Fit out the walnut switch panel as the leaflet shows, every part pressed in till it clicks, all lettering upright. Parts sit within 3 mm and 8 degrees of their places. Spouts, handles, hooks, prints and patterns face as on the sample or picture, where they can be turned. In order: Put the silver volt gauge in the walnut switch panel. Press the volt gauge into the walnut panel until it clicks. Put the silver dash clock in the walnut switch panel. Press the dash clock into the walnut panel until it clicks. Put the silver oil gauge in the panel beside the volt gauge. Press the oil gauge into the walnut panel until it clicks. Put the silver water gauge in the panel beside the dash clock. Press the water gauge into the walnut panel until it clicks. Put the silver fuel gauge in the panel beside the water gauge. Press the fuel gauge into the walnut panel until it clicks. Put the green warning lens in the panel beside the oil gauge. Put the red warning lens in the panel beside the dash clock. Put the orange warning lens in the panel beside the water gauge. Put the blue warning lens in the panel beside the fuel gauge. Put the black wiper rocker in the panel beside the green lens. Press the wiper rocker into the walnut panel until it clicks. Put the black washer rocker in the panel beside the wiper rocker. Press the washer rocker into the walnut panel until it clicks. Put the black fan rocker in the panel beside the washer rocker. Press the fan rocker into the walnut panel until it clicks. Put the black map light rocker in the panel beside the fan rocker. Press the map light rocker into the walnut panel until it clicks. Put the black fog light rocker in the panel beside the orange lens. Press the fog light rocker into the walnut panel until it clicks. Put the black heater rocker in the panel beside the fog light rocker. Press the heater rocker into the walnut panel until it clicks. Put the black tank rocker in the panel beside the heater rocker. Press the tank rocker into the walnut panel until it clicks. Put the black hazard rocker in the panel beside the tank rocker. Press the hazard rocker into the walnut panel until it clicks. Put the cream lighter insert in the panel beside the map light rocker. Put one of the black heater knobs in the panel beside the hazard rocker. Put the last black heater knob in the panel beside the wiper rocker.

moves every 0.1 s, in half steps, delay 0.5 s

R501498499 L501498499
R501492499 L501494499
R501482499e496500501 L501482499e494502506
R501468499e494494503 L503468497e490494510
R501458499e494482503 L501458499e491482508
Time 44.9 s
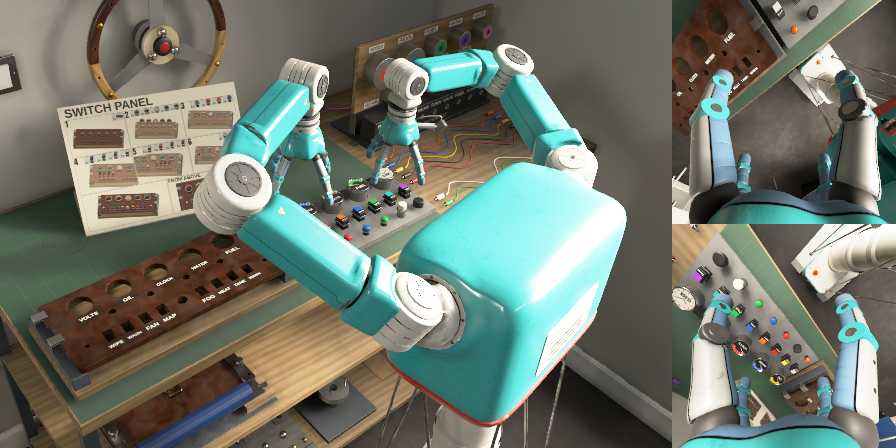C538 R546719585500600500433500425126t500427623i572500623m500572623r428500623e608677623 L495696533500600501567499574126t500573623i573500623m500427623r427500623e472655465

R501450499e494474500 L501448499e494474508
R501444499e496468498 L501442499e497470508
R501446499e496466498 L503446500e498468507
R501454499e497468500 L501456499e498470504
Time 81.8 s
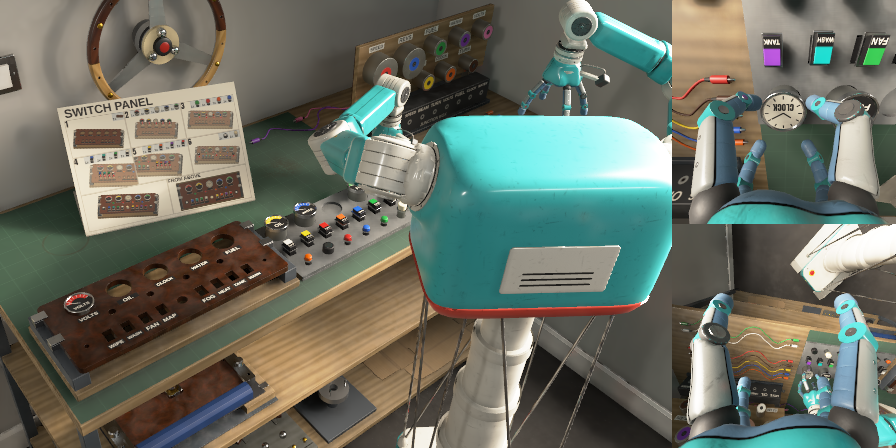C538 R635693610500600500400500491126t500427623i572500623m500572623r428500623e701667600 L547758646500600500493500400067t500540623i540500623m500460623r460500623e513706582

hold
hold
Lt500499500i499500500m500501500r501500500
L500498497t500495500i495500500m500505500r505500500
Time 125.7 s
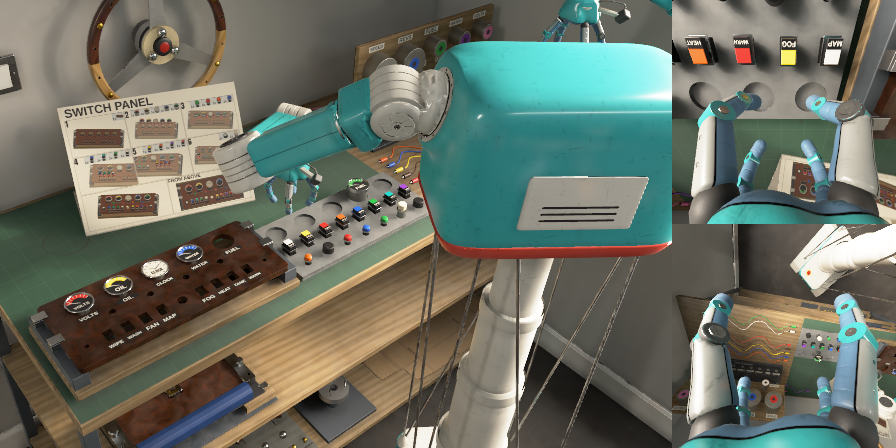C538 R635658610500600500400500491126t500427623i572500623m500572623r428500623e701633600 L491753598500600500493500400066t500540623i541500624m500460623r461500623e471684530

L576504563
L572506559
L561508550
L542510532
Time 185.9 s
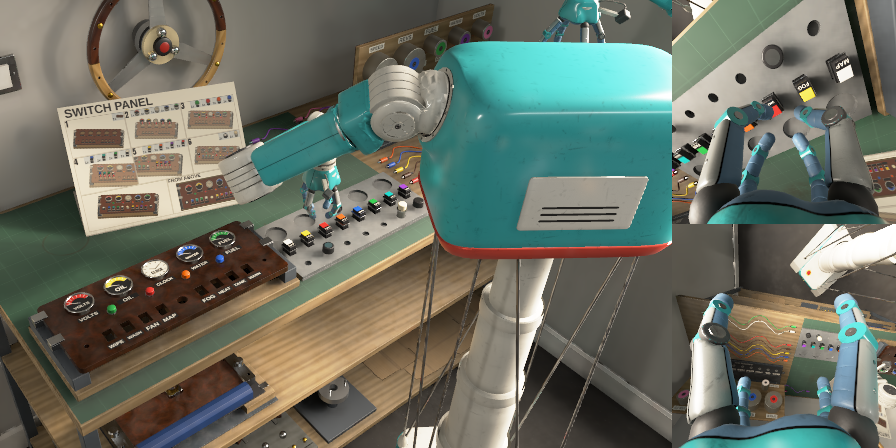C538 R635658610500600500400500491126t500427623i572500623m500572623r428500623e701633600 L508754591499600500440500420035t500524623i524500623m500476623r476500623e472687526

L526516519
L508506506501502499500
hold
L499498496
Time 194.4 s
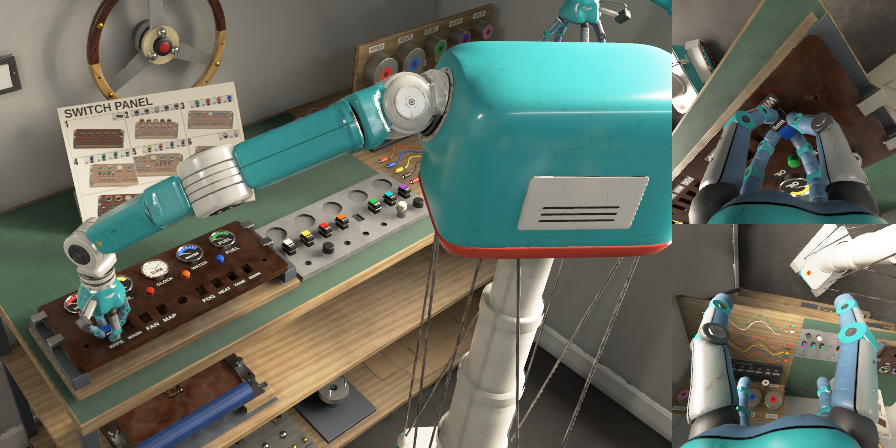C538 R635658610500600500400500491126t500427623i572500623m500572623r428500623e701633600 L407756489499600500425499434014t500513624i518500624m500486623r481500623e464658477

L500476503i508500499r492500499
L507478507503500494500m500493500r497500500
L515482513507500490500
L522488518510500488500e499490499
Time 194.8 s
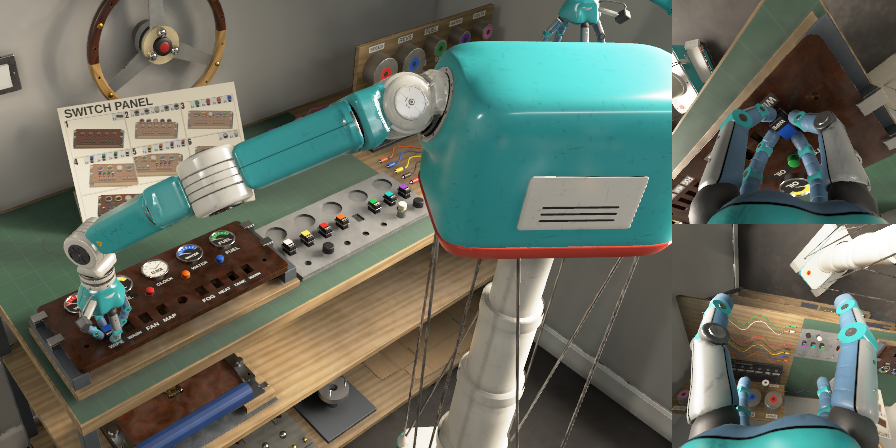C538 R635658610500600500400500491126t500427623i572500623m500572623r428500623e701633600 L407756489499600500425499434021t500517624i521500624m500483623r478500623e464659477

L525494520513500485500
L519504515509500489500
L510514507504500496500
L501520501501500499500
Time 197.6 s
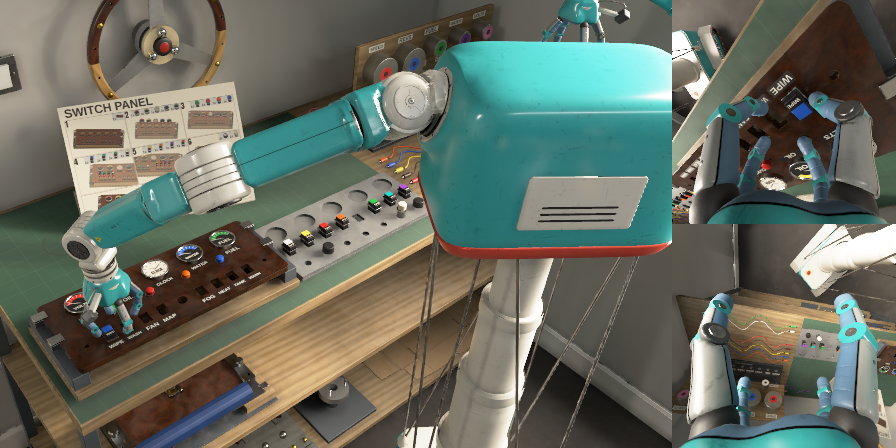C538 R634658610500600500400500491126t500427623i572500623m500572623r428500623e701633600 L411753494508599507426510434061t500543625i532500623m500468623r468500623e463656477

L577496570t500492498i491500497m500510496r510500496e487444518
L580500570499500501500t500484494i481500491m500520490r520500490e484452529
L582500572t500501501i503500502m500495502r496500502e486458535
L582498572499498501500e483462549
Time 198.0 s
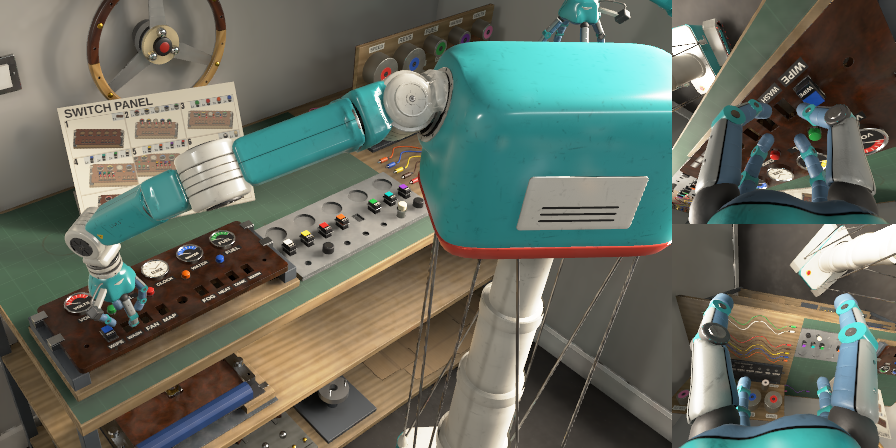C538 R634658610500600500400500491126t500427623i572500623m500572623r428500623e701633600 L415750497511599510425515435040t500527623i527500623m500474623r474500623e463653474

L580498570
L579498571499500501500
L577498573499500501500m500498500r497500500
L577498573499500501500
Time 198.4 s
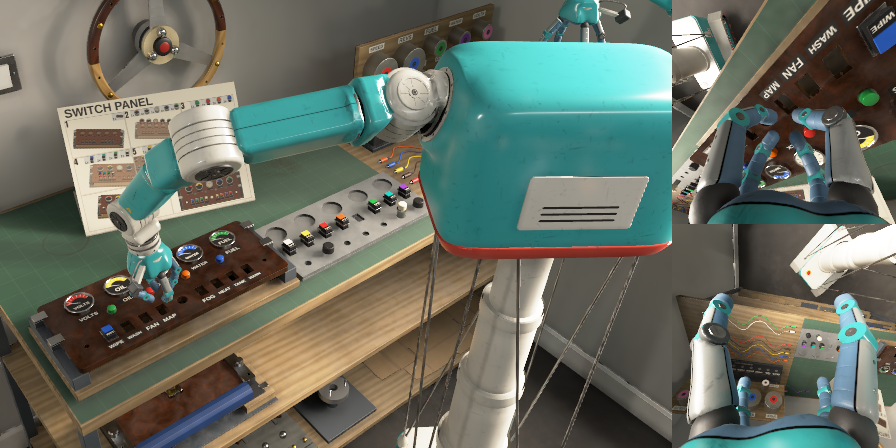C538 R635658610500600500400500491126t500427623i572500623m500572623r428500623e701633600 L430749511510599508425513435018t500518620i515500619m500487619r487500619e461640477

L577500570
L577500570499498501500
L579500571
L577498573500500503500
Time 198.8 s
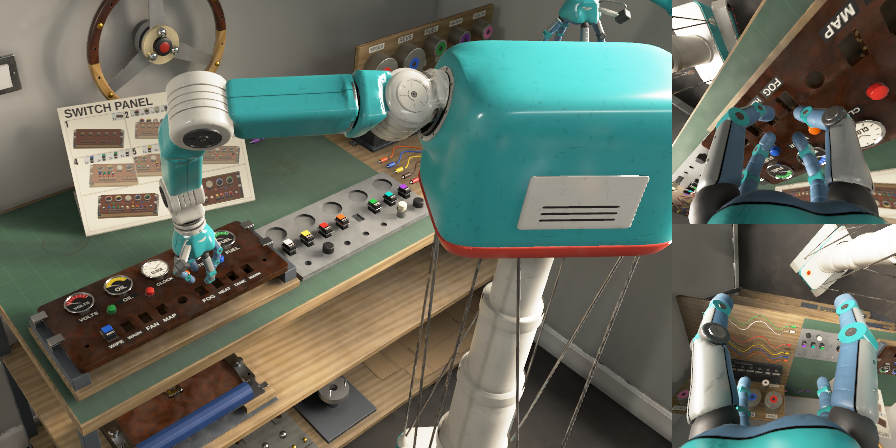C538 R635658610500600500400500491126t500427623i572500623m500572623r428500623e701633600 L448749527509599507425511435034t500524623i523500623m500477623r477500623e457634489

L577498573
L577500573499500501500
L577500573497500503500
L577500573
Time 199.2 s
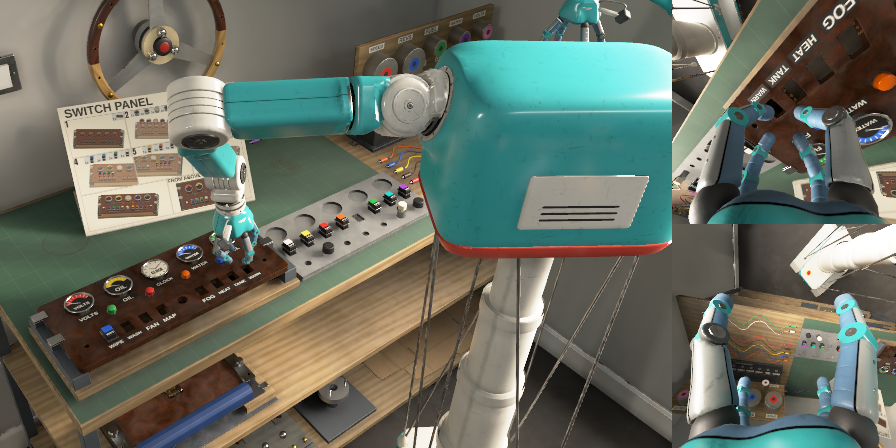C538 R635658610500600500400500491126t500427623i572500623m500572623r428500623e701633600 L465749544508600506425510435035t500524623i524500623m500476623r476500623e456641494

L576502571499500501500
L576506571500500503500
L579506571
L579506571499500501500
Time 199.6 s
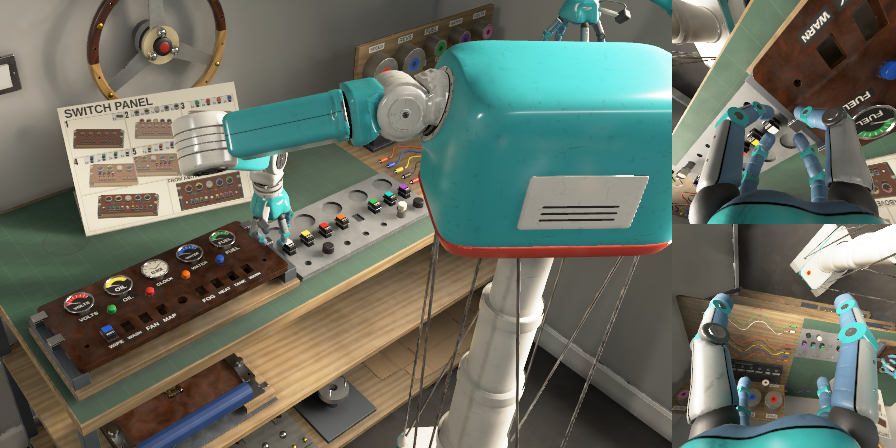C538 R635658610500600500400500491126t500427623i572500623m500572623r428500623e701633600 L482750560506600505425508435035t500524623i524500623m500476623r476500623e457658500

L577506573
L577506573499500501500
L579506571500500503500
L577506570500500503500
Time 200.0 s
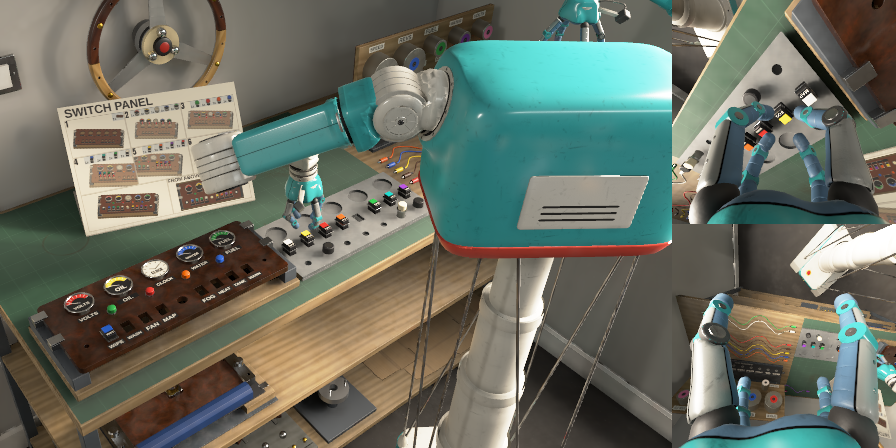C538 R635658610500600500400500491126t500427623i572500623m500572623r428500623e701633600 L499751577504600504425506434035t500524623i524500623m500476623r476500623e463675514

L577506573
L577506573499500501500
L576508571
L576508571500500503500
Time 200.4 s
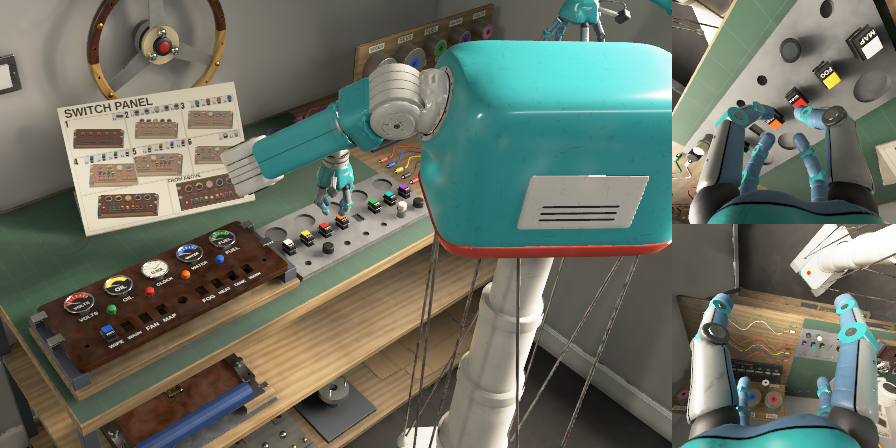C538 R635658610500600500400500491126t500427623i572500623m500572623r428500623e701633600 L516753593503600502425504434035t500524623i524500623m500476623r476500623e475687532

L572510564
L557516551
L536518532500500500500
L515510513
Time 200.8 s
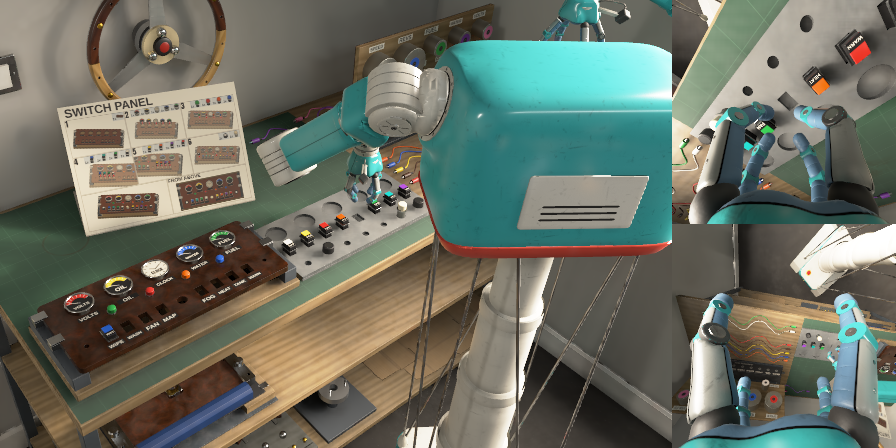C538 R635658610500600500400500491126t500427623i572500623m500572623r428500623e701633600 L534755609502600501424502434035t500524623i524500623m500476623r476500623e490692550

hold
hold
L500498497
hold
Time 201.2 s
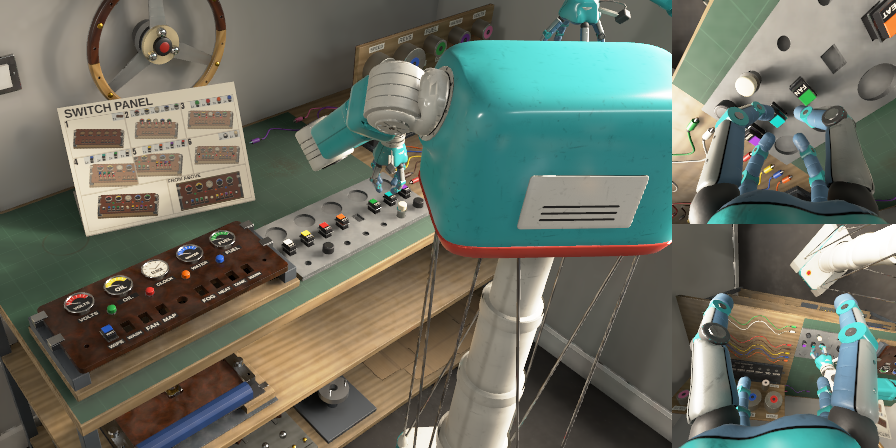C538 R635658611500600500400500491126t500427623i572500623m500572623r428500623e701633600 L549758623500600500424501435035t500524623i524500623m500476623r476500623e508692564

hold
L500512500
L501526501
L503530500
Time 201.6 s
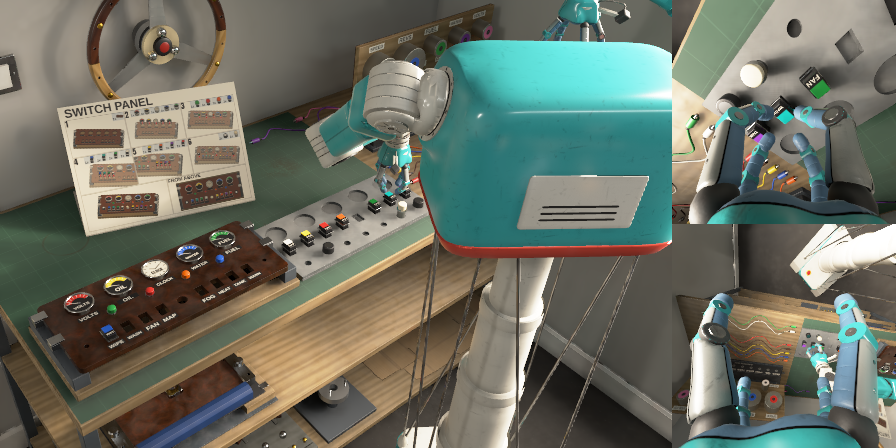C538 R635658610500600500400500491126t500427623i572500623m500572623r428500623e701633600 L551760625501600500424500435035t500524623i524500623m500476623r476500623e511692565

L501526499
L500514497
hold
hold
hold
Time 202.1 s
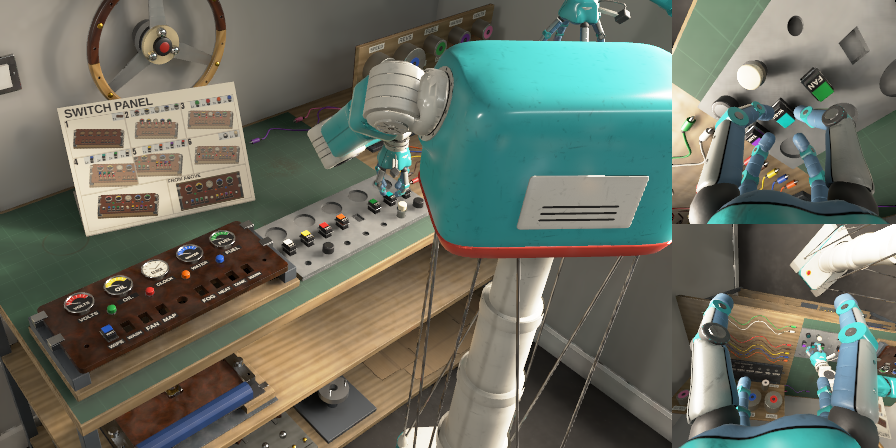C538 R635658610500600500400500491126t500427623i572500623m500572623r428500623e701633600 L551763625501600500424501435035t500524623i524500623m500476623r476500623e513692565

L500498500t500496500i495500500m500504500r504500500
L499500499t500495500m500505500r505500500
Lt500495500i494500500
Lt500495500i497500500m500505500r505500500
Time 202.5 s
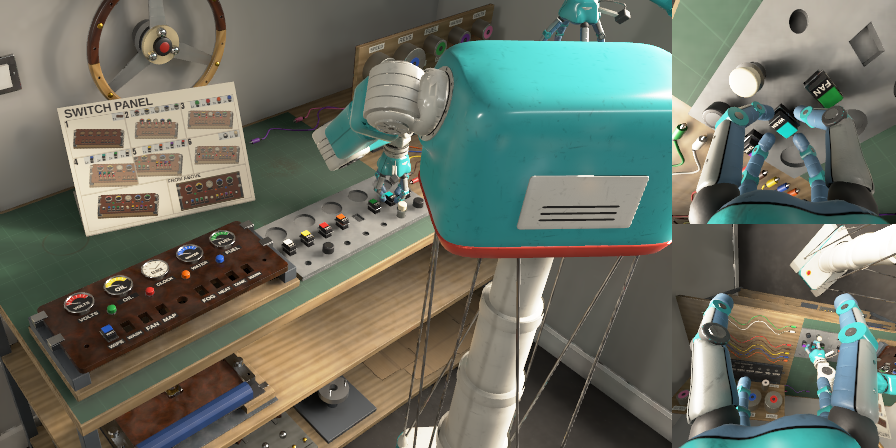C538 R635658611500600500400500491126t500427623i572500623m500572623r428500623e701633600 L551767625501600500424501435035t500524623i524500623m500476623r476500623e515693565

Lt500495500i500500499m500505500r505500500
Lt500495500i500500499m500505500r500500499
Lt500495500m500505500r499500499
Lt500499500m500505500
Lt500499499m500501499r501500500
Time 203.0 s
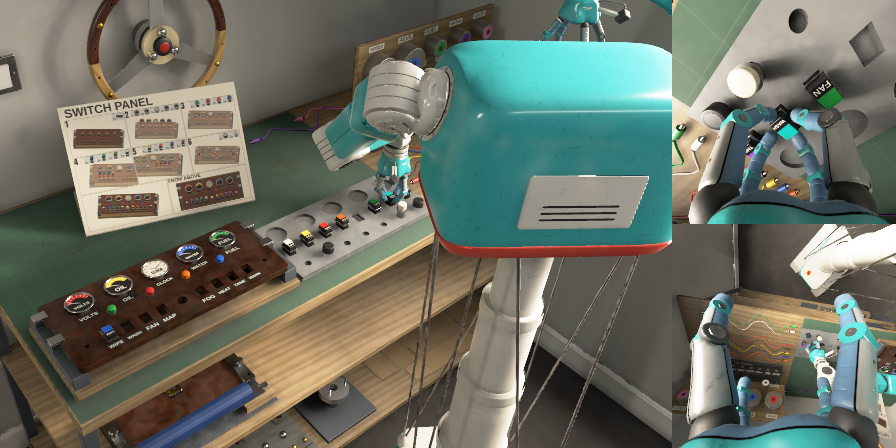C538 R635658610500600500400500491126t500427623i572500623m500572623r428500623e701633600 L551767625501600500424501435025t500519623i520500624m500480623r479500623e515693565

L501496499t500493496i490500496m500509495r509500497
L500488500t500487493i483500492m500516490r517500492
L499476499t500484491i479500489m500521487r521500489
L496458496t500485492m500520488
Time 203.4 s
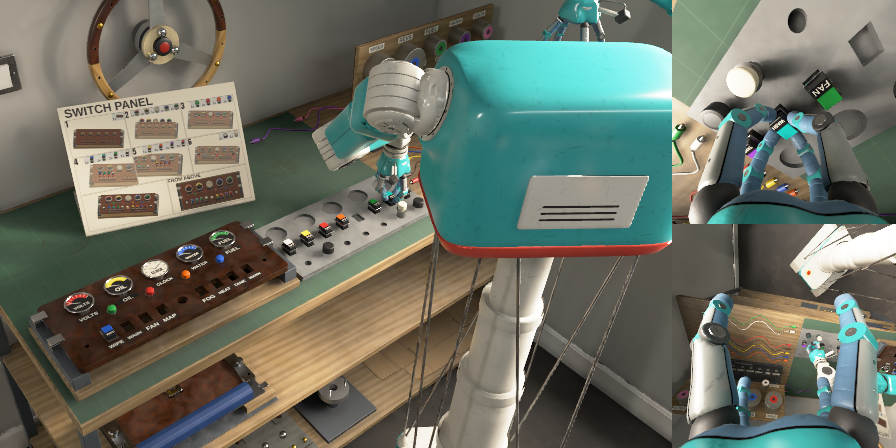C538 R635658611500600500400500491126t500427623i572500623m500572623r428500623e701633600 L551767625501600500424501435016t500514624i520500623m500485624r480500623e515693565

L492442488t500488494i483500492m500517491r517500492
L472436471t500490495i486500494m500514493r514500494
L450440451499500501500
L435458435t500489494i485500493m500515492r515500493
L428478427t500488493i483500491m500517490r517500491
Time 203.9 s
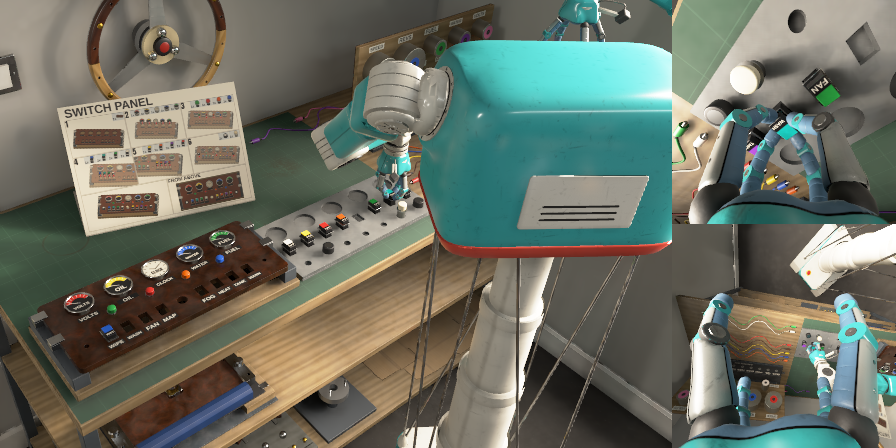C538 R635658611500600500400500491126t500427623i572500623m500572623r428500623e701633600 L551765625501600500424501435013t500513623i519500623m500487622r482500622e514693565

L424488426t500486492i481500490m500519489r519500490
L426490427t500488493i483500491m500517490r517500491
L426490427t500490495i486500494m500514493r514500494
L424490426
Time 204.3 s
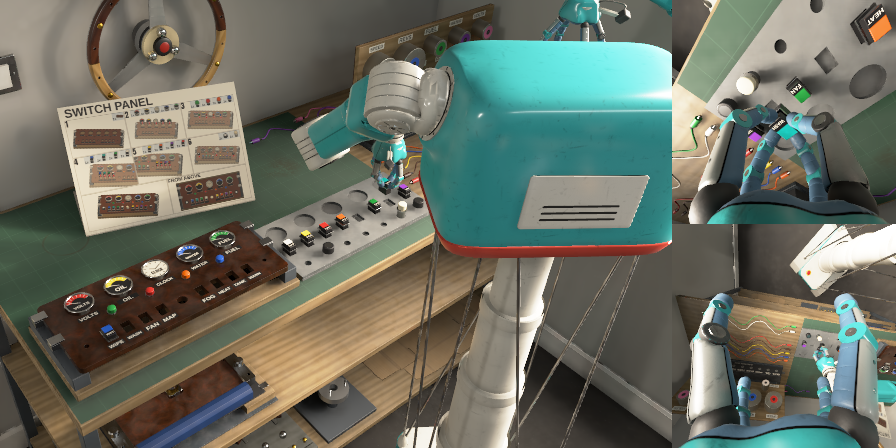C538 R635658611499600500400500491126t500427623i572500623m500572623r428500623e701633600 L545752620500600500424500435013t500513623i519500623m500487623r482500623e502691561

L424490426
L426490427r514500493
L426490427
L426490427
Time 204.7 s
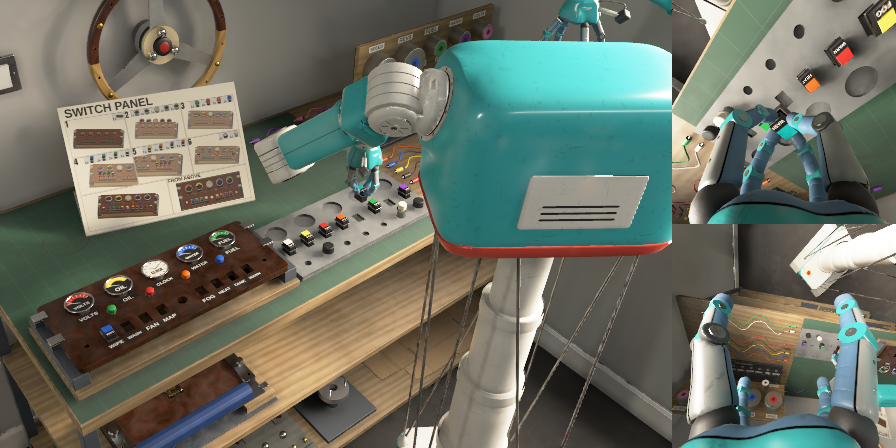C538 R635658611500600500400500491126t500427623i572500623m500572623r428500623e701633600 L529749604500600500424500435013t500513623i519500623m500487623r482500622e485690546

L426490427
L426490427
L424490429
L423492427499500499500
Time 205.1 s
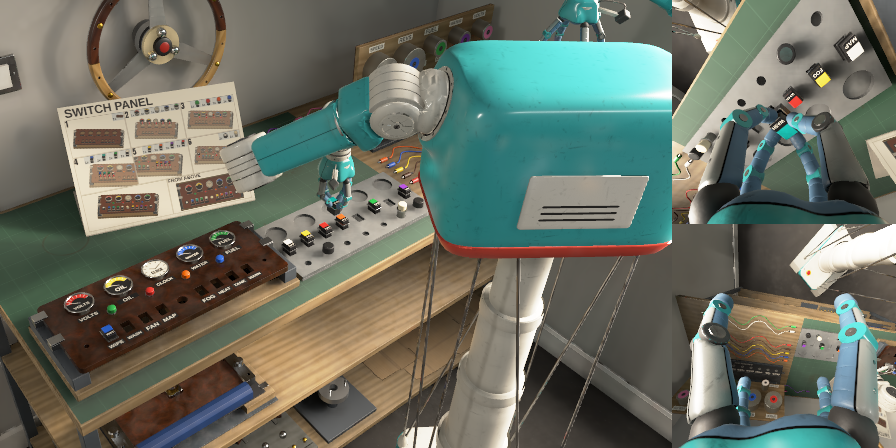C538 R635658610500600500400500491126t500427623i572500623m500572623r428500623e701633600 L510747586500600500424500434013t500513623i519500623m500487623r482500623e468681524

L426496427
L426498427
L426498427
L423498427
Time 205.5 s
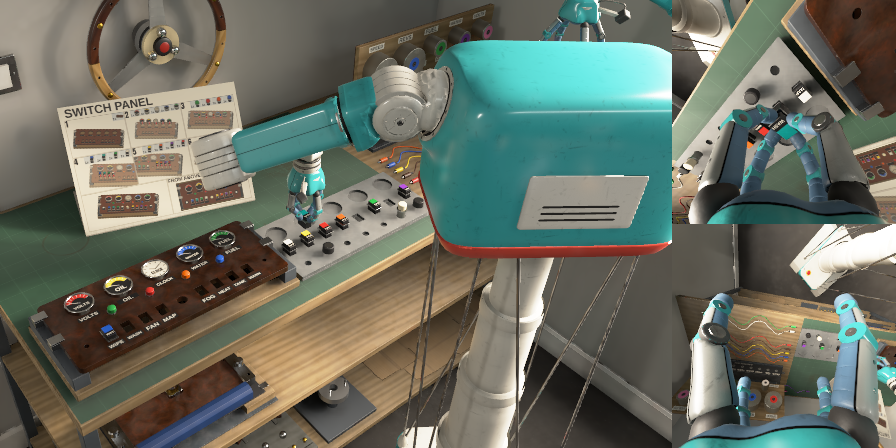C538 R635658610500600500400500491126t500427623i572500623m500572623r428500623e701633600 L493746570500600500424500435013t500513623i519500623m500487623r482500623e459666508

L423498427
L426498427
L426498427
L424500429
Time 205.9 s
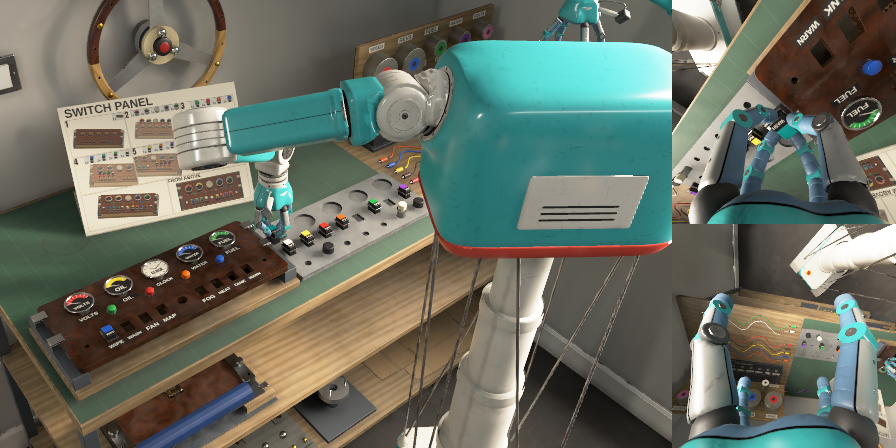C538 R635658610500600500400500491126t500427623i572500623m500572623r428500623e701633600 L478745556500600500424500435013t500513623i519500623m500487623r482500623e456652499

L424500429500498500500
L423498427e505482490
L424498429e505496473
L424500426e505512459
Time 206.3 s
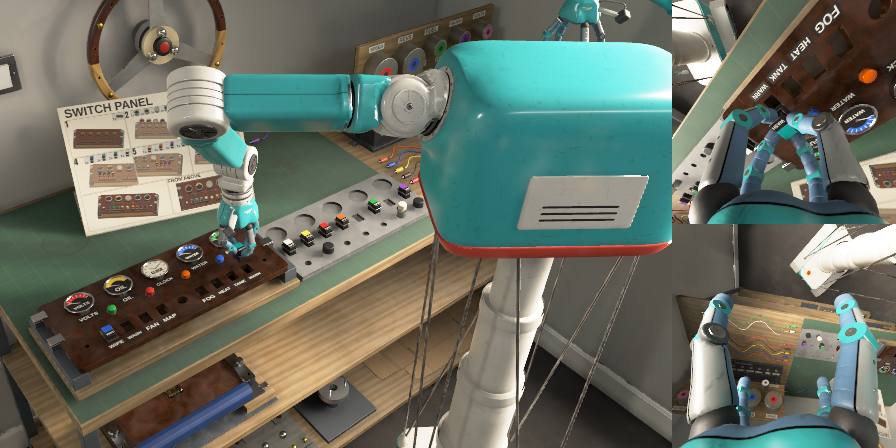C538 R635658610500600500400500491126t500427623i572500623m500572623r428500623e701633600 L461745540500600500424500435013t500513623i519500623m500487623r482500623e456634496

L424498429e507526444
L424498429e510538435
L423500427e513546438
L427504432e511552454
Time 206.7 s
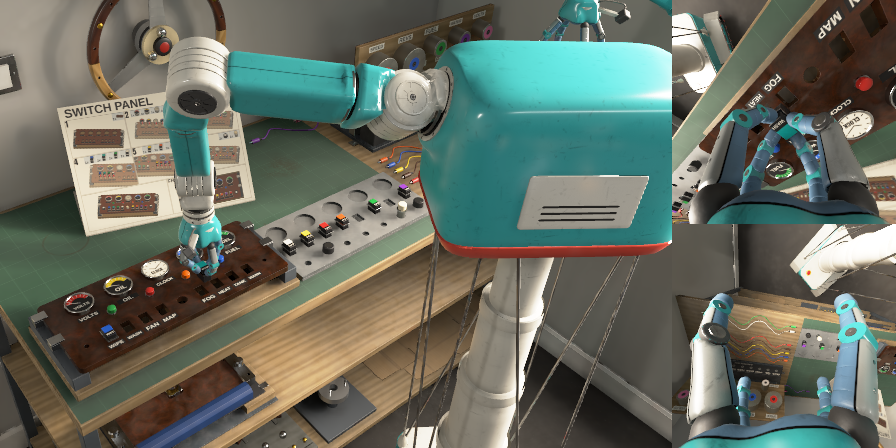C538 R635658611500600500400500491126t500427623i572500623m500572623r428500623e701633600 L444745525500600500425500434013t500513623i519500623m500487623r482500623e457626496

Re500500500 L442514447e511558471
L459524462500502500500e507558485
L479518481e503536497
hold
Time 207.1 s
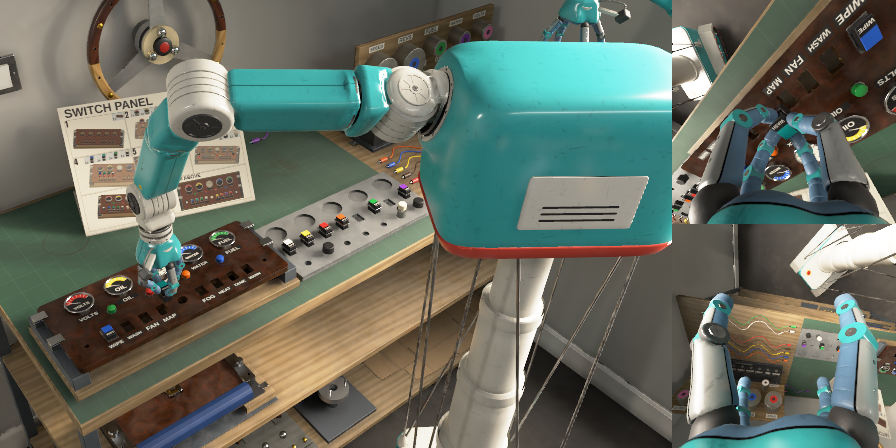C538 R635658610500600500400500491126t500427623i572500623m500572623r428500623e701633600 L427745509500600500425500434013t500513623i519500623m500487623r482500623e459631485

L500498497
hold
hold
L500500500
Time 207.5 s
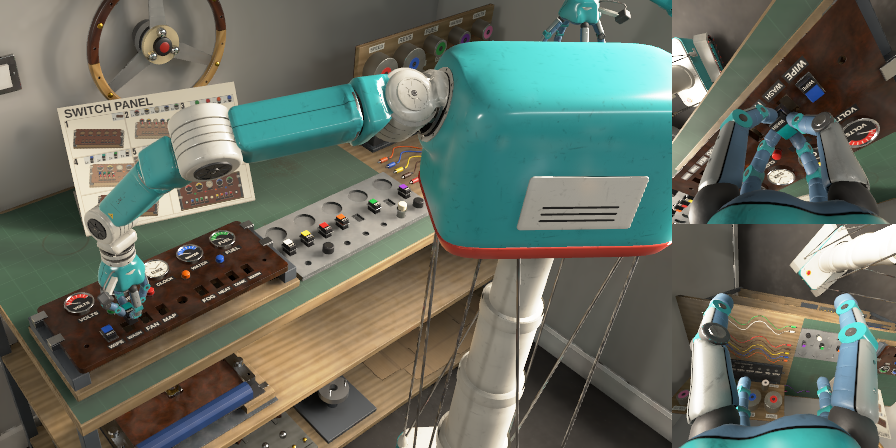C538 R635658610500600500400500491126t500427623i572500623m500572623r428500623e701633600 L414749496501600500425501434013t500513623i519500623m500487623r482500623e461643477

hold
L501500499
hold
L500498500
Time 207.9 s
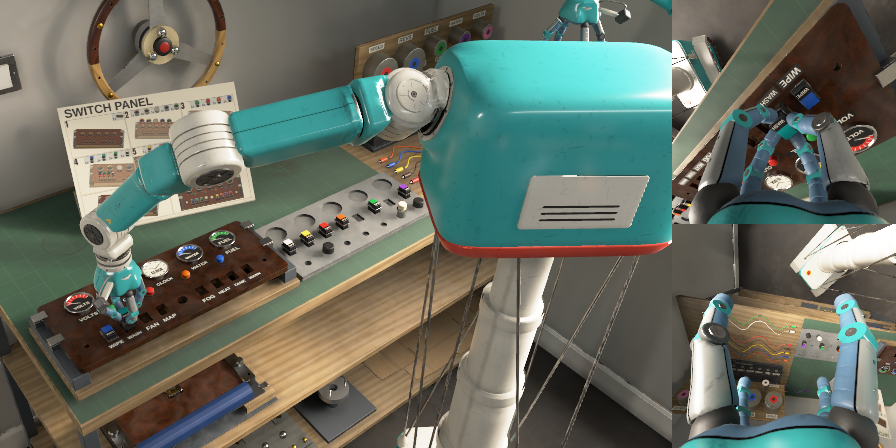C538 R635658610500600500400500491126t500427623i572500623m500572623r428500623e701633600 L414750495500600500425500434013t500513623i519500623m500487623r482500623e461644477

hold
hold
hold
L500500503503500500500
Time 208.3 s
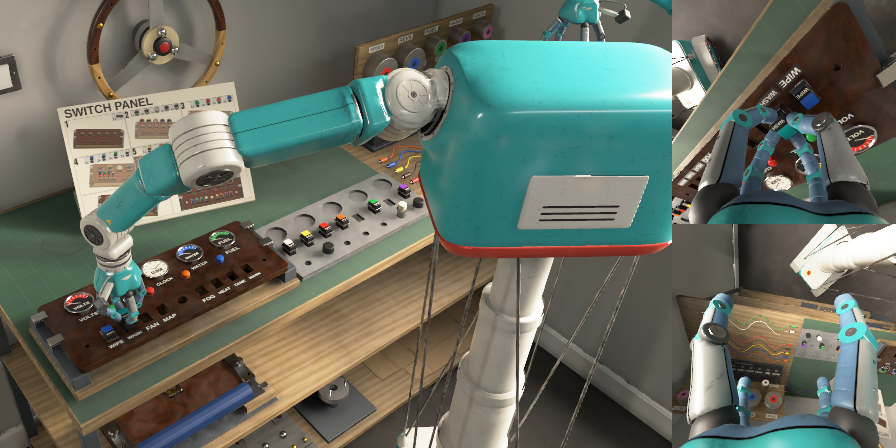C538 R635658610500600500400500491126t500427623i572500623m500572623r428500623e701633600 L414750495500600500425500434013t500513623i519500623m500487623r482500623e461645477

L500502506
L500502503501498501500
L500502500
L500504500
L500508500
L500510500
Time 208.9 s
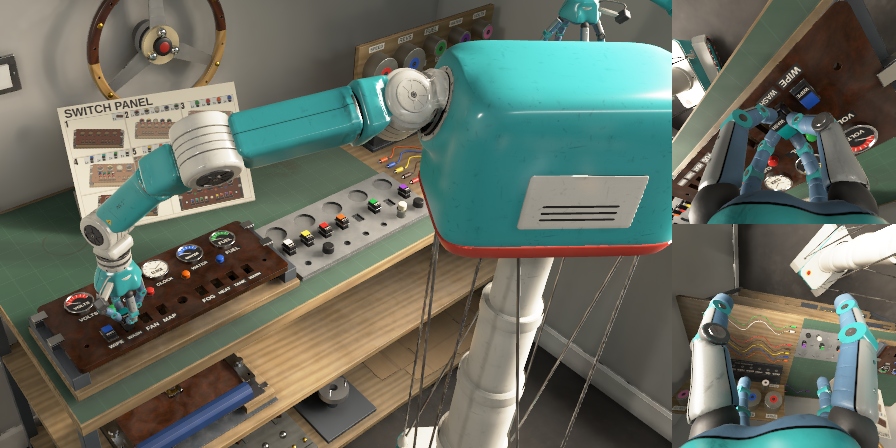C538 R635658610500600500400500491126t500427623i572500623m500572623r428500623e701633600 L414750496500600501424501434013t500513623i519500623m500487623r482500623e461645477

L500516500t500489494i484501492m501516491r516501491
L500518500t500488493i481501490m501518489r518501490
L500520500t500486492i479500489m500520488r519500490
hold
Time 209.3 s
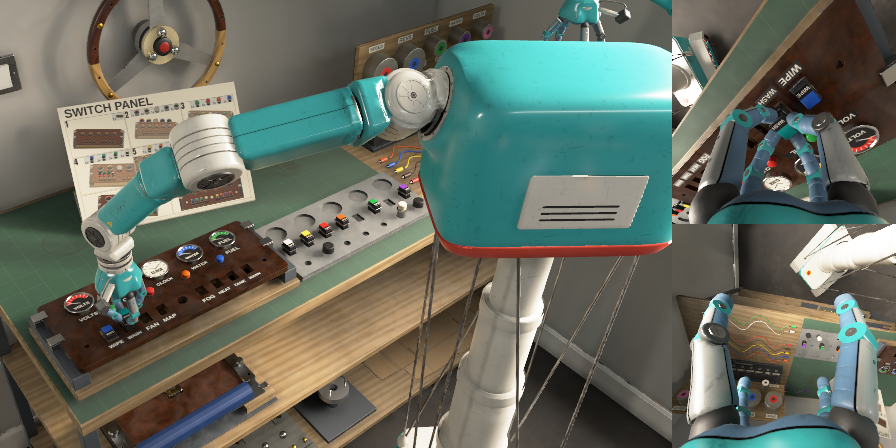C538 R635658610500600500400500491126t500427623i572500623m500572623r428500623e701633600 L413751496500600501425501434013t500513623i519500623m500487623r482500623e461646477

hold
L500508500
L500498500
L500490500
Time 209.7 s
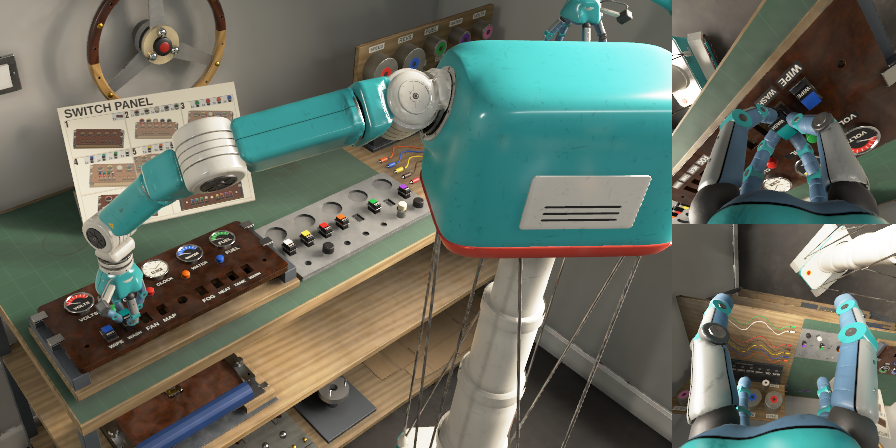C538 R635658610499600500400499491126t500427623i572500623m500572623r428500623e701633600 L414752496499600501425500434013t500513623i519500623m500487622r482500621e461647477

L500486500
Lt500490495i486500494m500514493r514500494
L501496499
L499500499
hold
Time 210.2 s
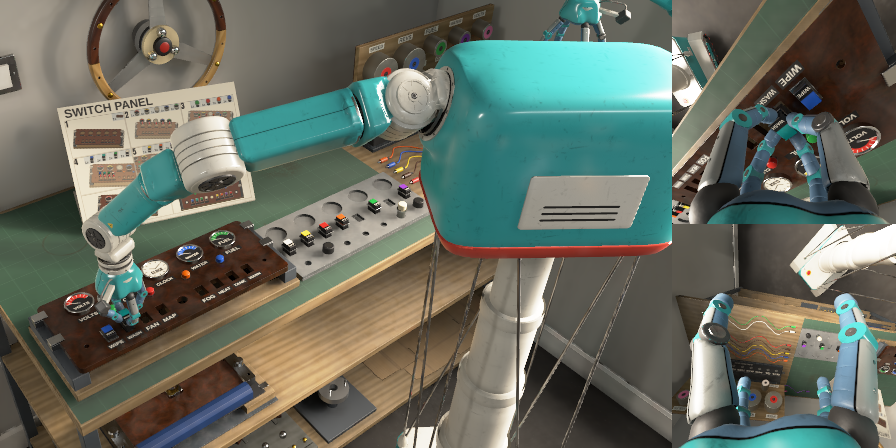C538 R635658610500600500400500491126t500427623i572500623m500572623r428500623e701633600 L413752496500600501425501434013t500513623i519500622m500487622r482500622e461647477

hold
hold
L500502497499500499500
L499506496
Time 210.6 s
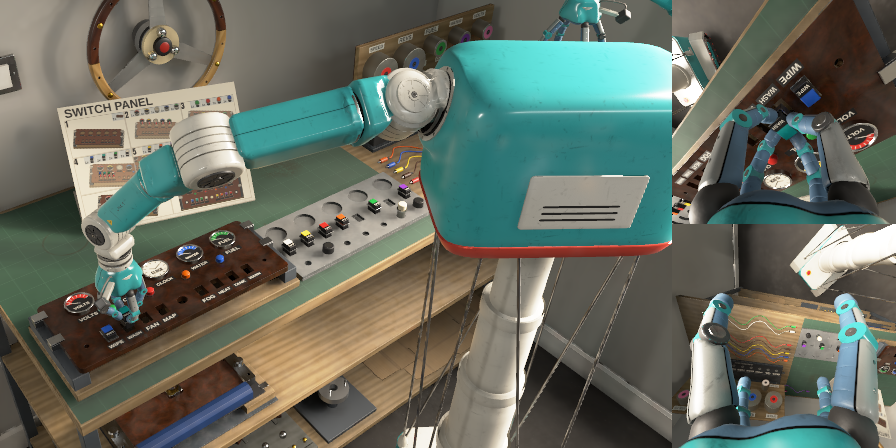C538 R635658610500600500400500491126t500427623i572500623m500572623r428500623e701633600 L414750496500600501425501434013t500513623i519500623m500487622r482500622e461645477

L500506497499500499500
L501508499
L501510499
L500514500t500489494i485500493m500515492r515500493
L500510500
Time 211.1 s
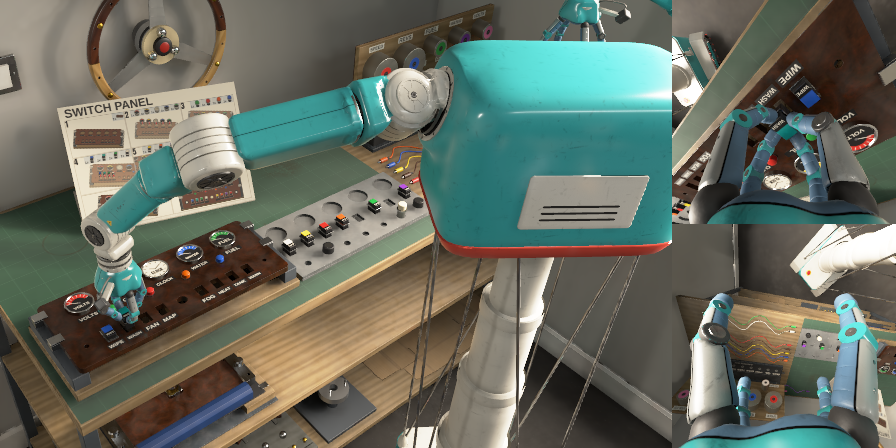C538 R635658610500600500400500491126t500427623i572500623m500572623r428500623e701633600 L413751496500600501425501434013t500513623i519500623m500487623r482500622e461646477

L499504499t500490495i486500494m500514492
L500500500
hold
hold
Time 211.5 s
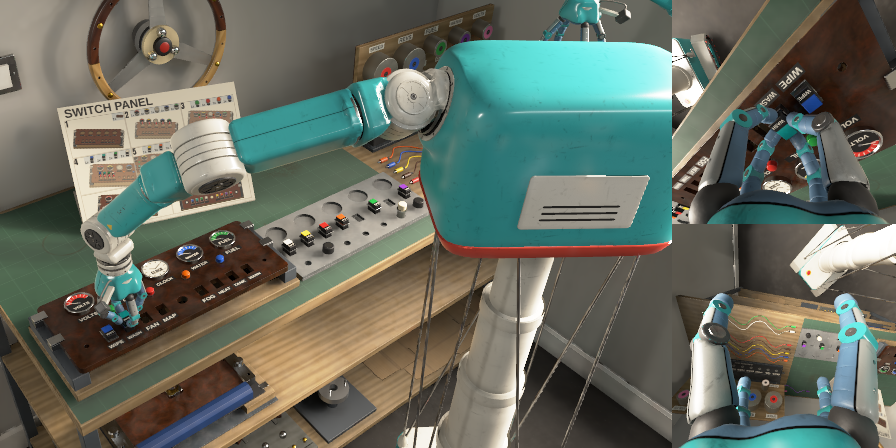C538 R635658610500600500400500491126t500427623i572500623m500572623r428500623e701633600 L414753496501600500425501434013t500513623i519500623m500487623r482500622e461648477

hold
Lt500492496i489500495m500511494r511500495
L499496499t500497499i496500499m500504499r504500499
Lt500501500i501500500m500499500r499500500
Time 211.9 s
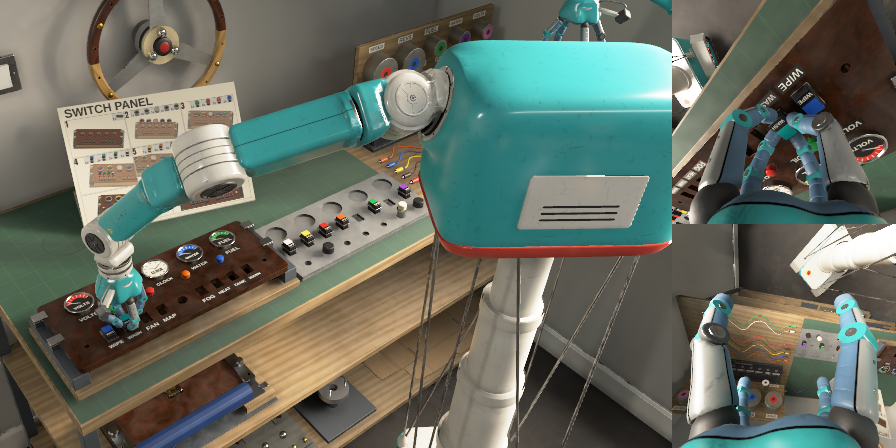C538 R635658610500600500400500491126t500427623i572500623m500572623r428500623e701633600 L414755496501600500425501434013t500513623i519500623m500487622r482500622e462650478

Lt500502500i502500500m500498500r498500500
Lt500503500i503500500m500497500r497500500
L500496500t500504500i504500500m500496500r496500500
L500488500t500514500i512500500m500487500r488500500
L500480503t500515500i511500500m500486500r488500500
L507480507504500496500i507500500m500488500r492500500
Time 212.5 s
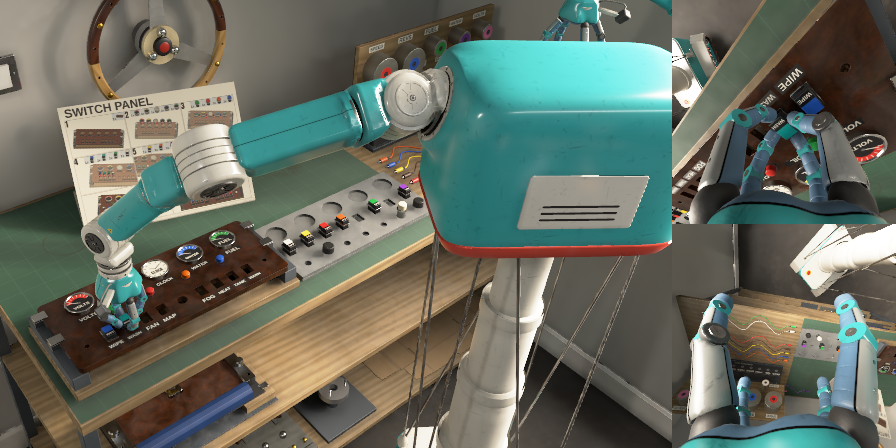C538 R635658610500600500400500491126t500427623i572500623m500572623r428500623e701633600 L413755496501600500425501434016t500514623i520500623m500485623r481500623e462650478

L514484512507500490500i502500500r497500500
L522492518510500488500
L525502520513500485500
L519510515509500489500
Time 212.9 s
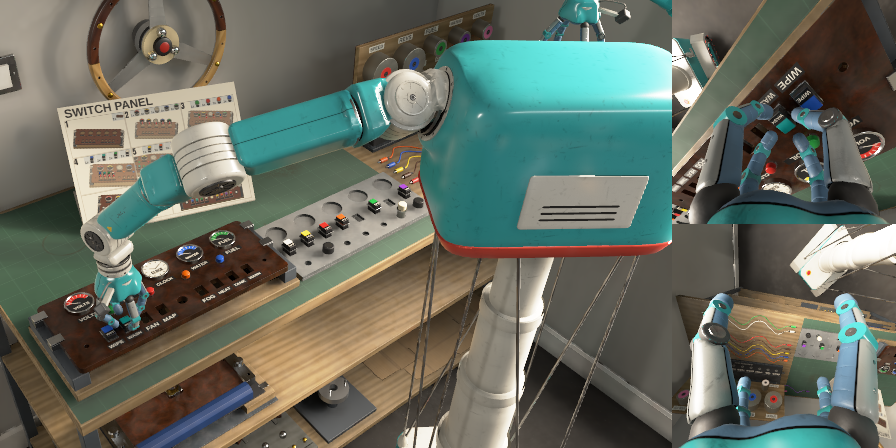C538 R635658610500600500400500491126t500427623i572500623m500572623r428500623e701633600 L413753496501600500425501434033t500524624i527500623m500477623r473500623e462649478

L507516507504500496500
L501518501
L503526503
L504532504
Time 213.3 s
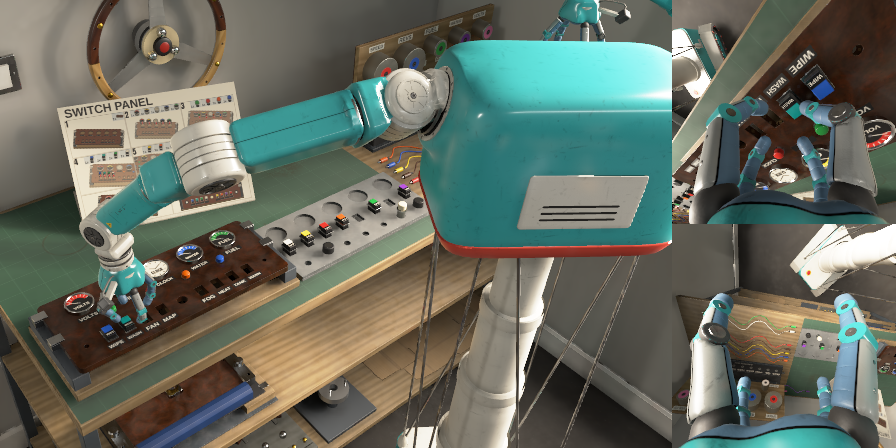C538 R635658610500600500400500491126t500427623i572500623m500572623r428500623e701633600 L417751499508599506426510434050t500532623i532500623m500469623r468500623e462648476

L507534504t500504502
L507532507t500506504
Lt500508505
Lt500509506
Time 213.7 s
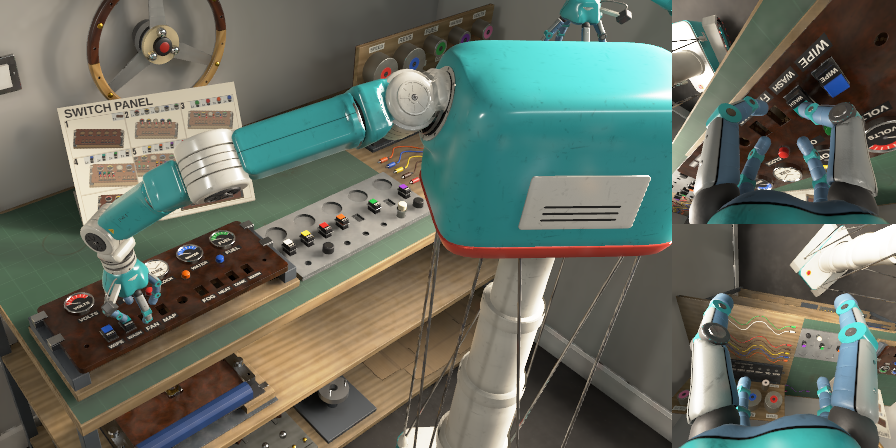C538 R635658610499600500400499491126t500427623i572500623m500572623r428500623e701633600 L418753501510599509426513434048t500529622i532500623m500468623r468500623e462651476

L496502501500500500500t500512506i501500500m500499500r499500500
Lt500514506
Lt500513504
Lt500514504
